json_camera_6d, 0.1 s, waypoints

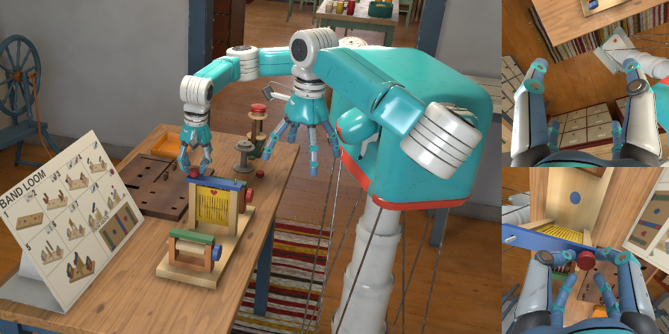R -150 -3 1517, -7 88 46, -73 -36 59, 41, tips 0 -28 123, 27 0 123, 0 27 123, -28 0 123. L 101 -26 1121, -6 89 46, -22 -46 86, 126, tips 0 73 123, 73 0 123, 0 -73 123, -73 0 123. Base. Camera 915, 6 -89 -46
{"right": {"position": [-0.150, -0.003, 1.517], "rotation": [-0.685, 0.294, -0.666, -0.725, -0.361, 0.586], "gripper": 0.041, "thumb": [0.000, -0.028, 0.123], "index": [0.027, 0.000, 0.123], "middle": [0.000, 0.027, 0.123], "ring": [-0.028, 0.000, 0.123]}, "left": {"position": [0.101, -0.026, 1.121], "rotation": [-0.974, 0.045, -0.221, -0.217, -0.459, 0.862], "gripper": 0.126, "thumb": [0.000, 0.073, 0.123], "index": [0.073, 0.000, 0.123], "middle": [0.000, -0.073, 0.123], "ring": [-0.073, 0.000, 0.123]}, "base": [0.000, 0.000, 0.000]}

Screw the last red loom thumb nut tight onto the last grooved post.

{"right": {"position": [-0.135, -0.030, 1.532], "rotation": [-0.556, 0.348, -0.755, -0.828, -0.309, 0.468], "gripper": 0.041, "thumb": [0.000, -0.027, 0.122], "index": [0.027, 0.000, 0.122], "middle": [0.000, 0.027, 0.123], "ring": [-0.028, 0.000, 0.123]}, "left": {"position": [0.101, -0.026, 1.122], "rotation": [-0.974, 0.046, -0.221, -0.217, -0.458, 0.862], "gripper": 0.126, "thumb": [0.000, 0.073, 0.123], "index": [0.073, 0.000, 0.123], "middle": [0.000, -0.073, 0.123], "ring": [-0.073, 0.000, 0.123]}, "base": [0.000, 0.000, 0.000]}
